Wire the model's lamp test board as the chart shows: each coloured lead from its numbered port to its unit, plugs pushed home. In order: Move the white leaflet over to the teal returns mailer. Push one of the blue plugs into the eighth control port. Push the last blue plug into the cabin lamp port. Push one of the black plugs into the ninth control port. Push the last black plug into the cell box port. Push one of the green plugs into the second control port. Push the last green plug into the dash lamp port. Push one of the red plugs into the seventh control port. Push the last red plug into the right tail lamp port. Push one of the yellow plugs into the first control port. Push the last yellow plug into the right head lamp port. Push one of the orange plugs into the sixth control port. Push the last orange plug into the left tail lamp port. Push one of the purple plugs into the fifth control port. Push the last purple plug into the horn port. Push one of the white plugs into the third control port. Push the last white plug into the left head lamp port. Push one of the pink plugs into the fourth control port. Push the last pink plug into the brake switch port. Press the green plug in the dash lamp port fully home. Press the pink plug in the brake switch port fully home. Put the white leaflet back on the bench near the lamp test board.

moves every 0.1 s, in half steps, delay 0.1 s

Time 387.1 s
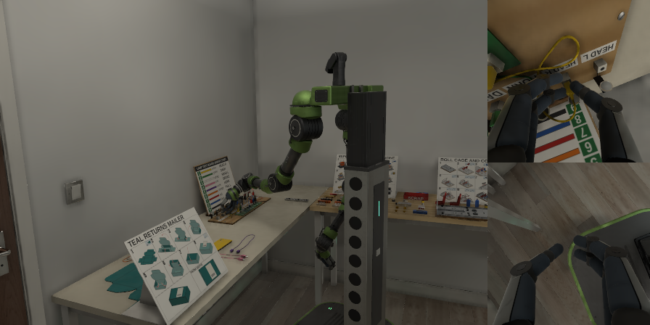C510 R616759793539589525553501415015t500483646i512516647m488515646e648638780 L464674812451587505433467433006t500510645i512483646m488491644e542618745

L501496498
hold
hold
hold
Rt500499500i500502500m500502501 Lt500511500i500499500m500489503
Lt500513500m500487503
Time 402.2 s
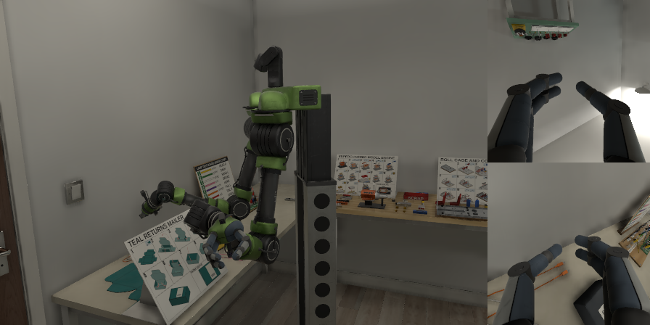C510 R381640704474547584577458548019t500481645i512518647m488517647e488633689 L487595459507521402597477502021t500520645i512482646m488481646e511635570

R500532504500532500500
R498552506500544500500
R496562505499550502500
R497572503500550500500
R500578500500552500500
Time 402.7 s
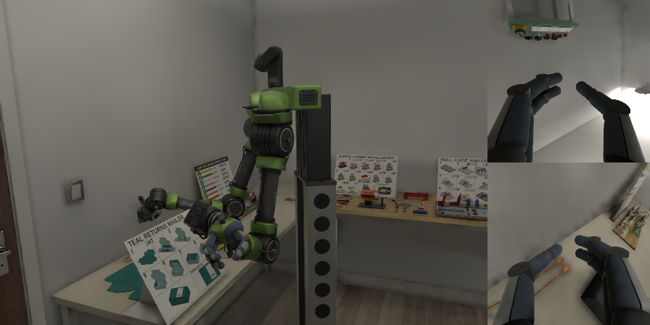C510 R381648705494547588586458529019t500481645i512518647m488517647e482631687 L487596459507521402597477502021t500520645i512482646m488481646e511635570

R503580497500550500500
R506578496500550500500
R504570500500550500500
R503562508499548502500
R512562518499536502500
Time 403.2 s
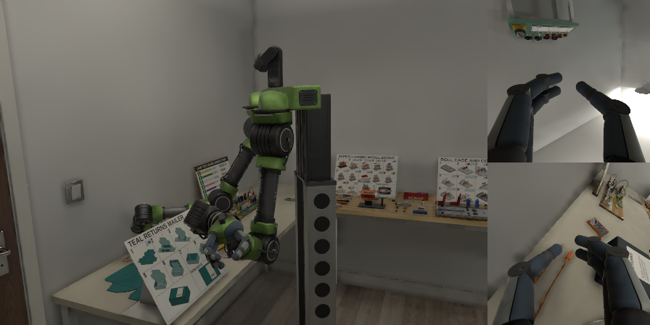C510 R382663704524546585590457498019t500481645i512518647m488517647e468624682 L487596459507521402597477502021t500520645i512482646m488481646e511635570

R522562524
R523550523
hold
hold
hold
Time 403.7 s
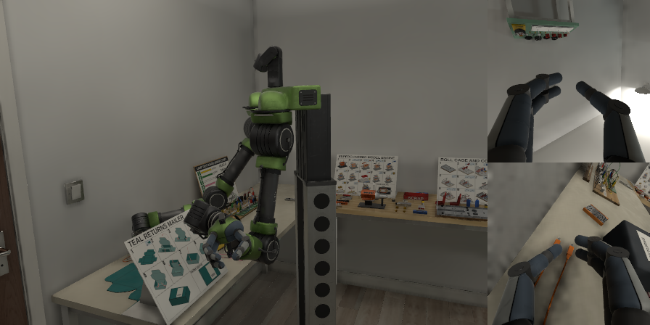C510 R385673708534547581590458487019t500481645i512518647m488517647e463620682 L487595459507521402597477502021t500520645i512482646m488481646e511635570

hold
hold
R514516508
R526530515500502500500
R533538520
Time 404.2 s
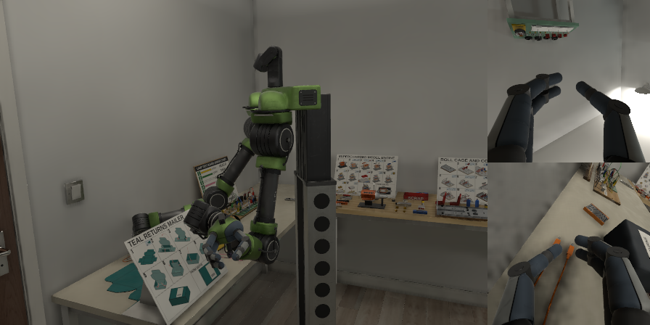C510 R385674708534547581590458487019t500481645i512518647m488517647e463620683 L487596459507521402597477502021t500520645i512482646m488481646e511635570

R530532521
R521526517
R511520511
R504516506
R498512504
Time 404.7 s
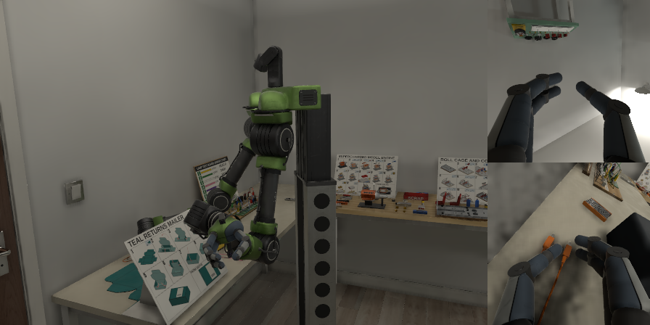C510 R390680711535547581590458486019t500481645i512518647m488517647e467623684 L487596459507521402597477502021t500520645i512482646m488481646e511635570

R498508504
Rt500499501
R501506503t500497502
hold
Rt500495502
hold
Rt500498501m500491500
Rt500507500m500481493
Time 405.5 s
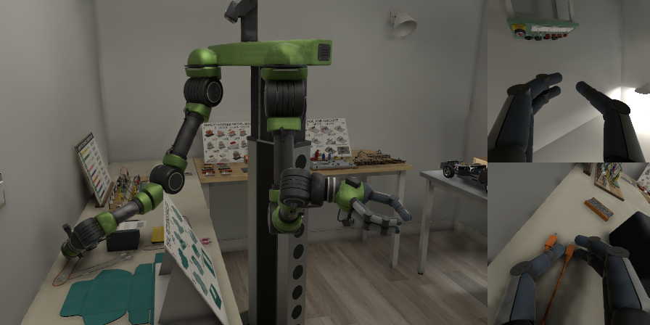C514 R350663583479547586580458542015t500485645i512518647m488517647e427605607 L580578440564521426577477560021t500520645i512482646m488481646e532618543

Rt500517496m500482492
Rm500486493
Rm500481490
Rm500480490
hold
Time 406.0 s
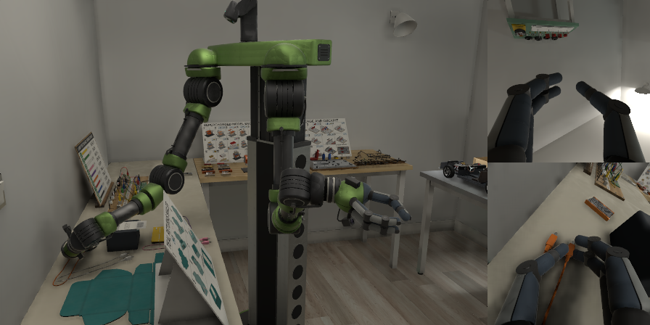C514 R350664583479547586580458542006t500491645i512518647m488511645e427605607 L580578440564521426577477560021t500520645i512482646m488481646e532618543

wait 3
R502486503
R502468503
R501438502
R502414499497500499500
R506392483490508499500
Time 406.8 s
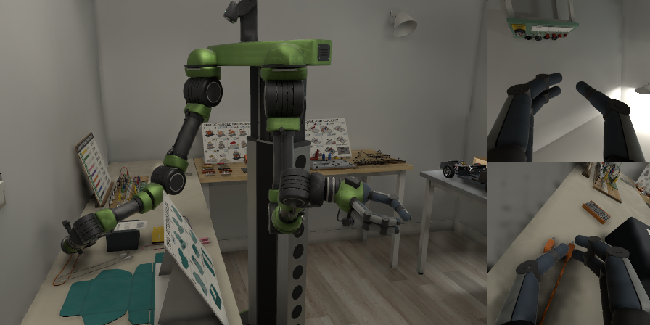C514 R350659583479547586580458543006t500491645i512518647m488510645e428606609 L579578440564521426577477560021t500520645i512482646m488481646e532618543

R511378463482514497500
R515372447476520498500
R518370440473522502500
R519370438472524507500
R520368437475526513500
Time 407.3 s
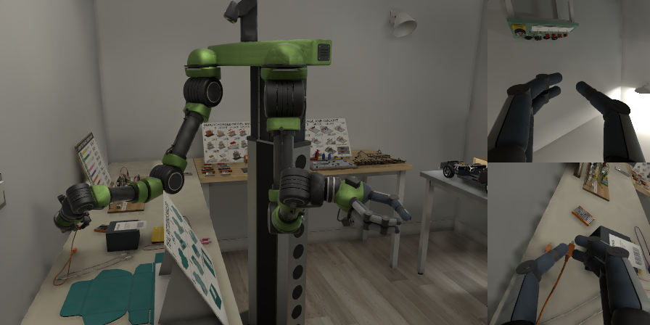C514 R352636575487558580584463540006t500491645i512518647m488510645e427604606 L579578440564521426577477560021t500520645i512482646m488481646e532618543

R520370437475526517500
R523370437477526520500
R523370437478524525500
R522370438480524528500
R523370437479524531500
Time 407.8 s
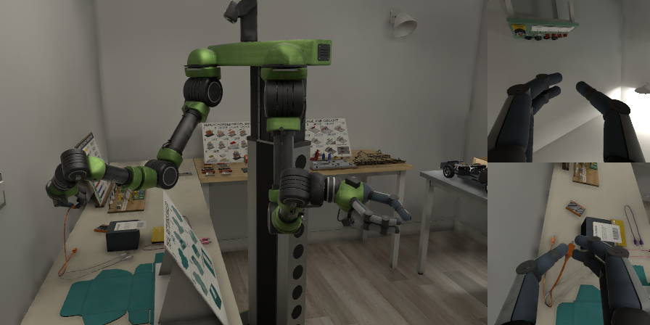C514 R357610562492570571593481530006t500491645i512518647m488510645e424597596 L580578440564521426577477560021t500520645i512482646m488481646e532618543

R523372440480522533500
R524372442481518535500
R523376445483514534500
R521384450486510532500
R519394454488506530500
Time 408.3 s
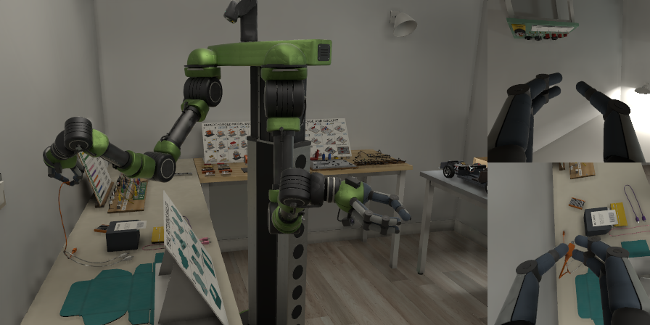C514 R361586549484576563598506518006t500491645i512518647m488510645e424587585 L580578440564521426577477560021t500520645i512482646m488481646e532618543

R518406459490502527500
R515416463491500524500
R514426468492498521500
R513434471492498518500
R511442475494496517500
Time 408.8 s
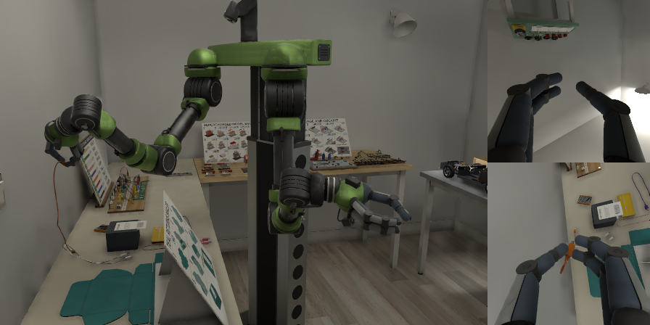C514 R364568541472577557596523516006t500491645i512518647m488510645e426579577 L580578440564521426577477560021t500520645i512482646m488481646e532618543

R509448476493496516500
R508454479495496515500
R508460482495498512500
R506470490
R504482495498498504500
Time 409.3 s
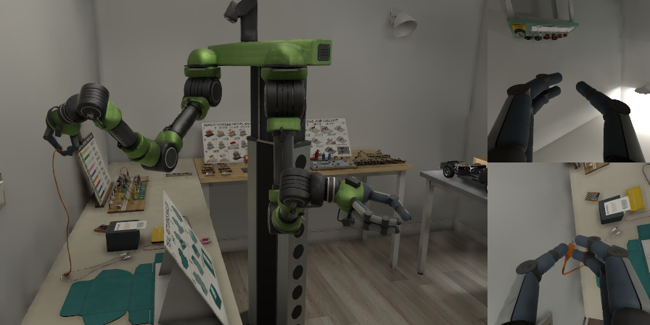C514 R365559536463576554593534517006t500491645i512518647m488510645e429575573 L580578440564521426577477560021t500520645i512482646m488481646e532618543

hold
hold
hold
R500500504
hold
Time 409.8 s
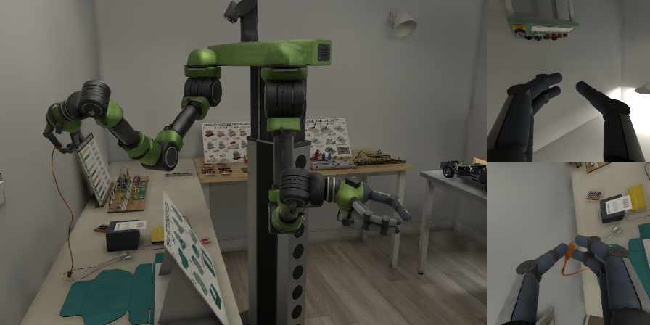C514 R366558535462576553592535517006t500491645i512518647m488510645e429574572 L580578440564521426577477560021t500520645i512482646m488481646e532618543

hold
R499500505
hold
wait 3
R500484504
R500468504
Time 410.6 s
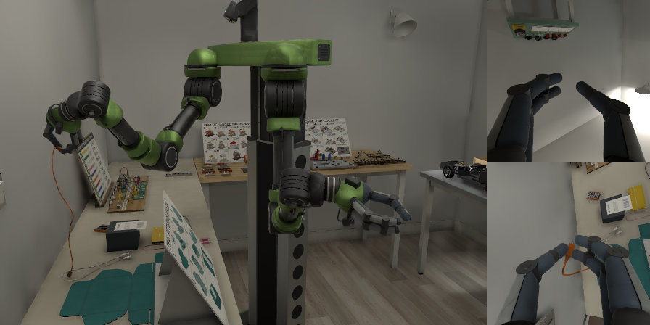C514 R365558535462576553592535518006t500491645i512518647m488510645e429574573 L580578440564521426577477560021t500520645i512482646m488481646e532618543

R500442504
R502422503
R502404503
R502394503
R500390504
